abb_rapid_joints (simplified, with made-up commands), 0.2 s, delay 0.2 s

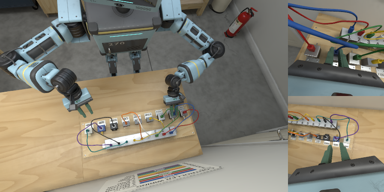R joints 106 59 -67 121 78 -85 40, 498 -244 1097, 46 17 -87, 35 -94 1, 24. L joints 89 54 -88 122 20 -71 82, 548 227 935, 77 0 -63, 1 -100 1, 15. Torso joints 453. Base. Camera 706 -72 1847, -31 14 -94, 19 98 9
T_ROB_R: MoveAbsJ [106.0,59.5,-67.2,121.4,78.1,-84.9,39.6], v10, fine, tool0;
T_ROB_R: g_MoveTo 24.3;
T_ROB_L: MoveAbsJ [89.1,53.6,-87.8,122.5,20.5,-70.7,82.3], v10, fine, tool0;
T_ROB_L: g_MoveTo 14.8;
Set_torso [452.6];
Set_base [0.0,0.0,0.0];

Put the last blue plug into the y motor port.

T_ROB_L: MoveAbsJ [88.9,53.5,-87.9,122.3,20.2,-70.5,82.4], v10, fine, tool0;
T_ROB_L: g_MoveTo 29.8;
Set_base [-0.1,0.0,0.0];
